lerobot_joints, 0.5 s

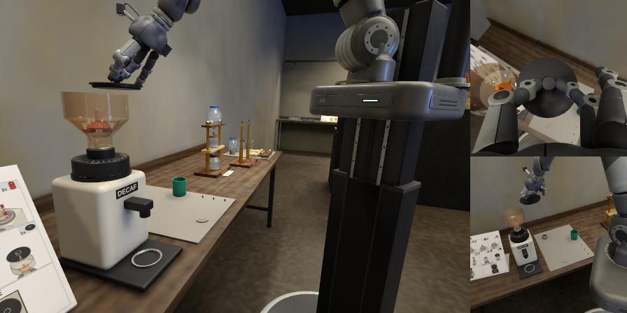R joints 33 19 -4 113 31 12 47, 602 -380 459, 56 -32 -77, -48 -88 3, 23, tips 0 -24 175, 30 95 176, 0 22 177, -30 95 176. Torso joints 914. Base. Camera 712 381 388, -54 -81 -21, -84 55 3
{"j1.pos": 33.2, "j2.pos": 19.3, "j3.pos": -4.2, "j4.pos": 112.5, "j5.pos": 30.8, "j6.pos": 11.5, "j7.pos": 47.0, "grip.pos": 15, "thumb_x.pos": 0.0, "thumb_y.pos": -23.9, "thumb_z.pos": 175.2, "index_x.pos": 30.3, "index_y.pos": 94.9, "index_z.pos": 176.3, "middle_x.pos": 0.0, "middle_y.pos": 22.5, "middle_z.pos": 177.2, "ring_x.pos": -30.3, "ring_y.pos": 94.9, "ring_z.pos": 176.1, "t1.pos": 913.8, "forward.pos": 0.0, "left.pos": 0.0, "turn_left.pos": 0.0}

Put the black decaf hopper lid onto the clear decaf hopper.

{"j1.pos": 9.2, "j2.pos": 18.2, "j3.pos": -16.0, "j4.pos": 114.2, "j5.pos": 4.5, "j6.pos": 9.6, "j7.pos": 84.8, "grip.pos": 6, "thumb_x.pos": 0.0, "thumb_y.pos": -6.3, "thumb_z.pos": 169.0, "index_x.pos": 30.3, "index_y.pos": 94.8, "index_z.pos": 176.4, "middle_x.pos": 0.0, "middle_y.pos": -3.8, "middle_z.pos": 166.2, "ring_x.pos": -30.3, "ring_y.pos": 94.6, "ring_z.pos": 176.2, "t1.pos": 913.8, "forward.pos": 0.1, "left.pos": 0.0, "turn_left.pos": 0.0}
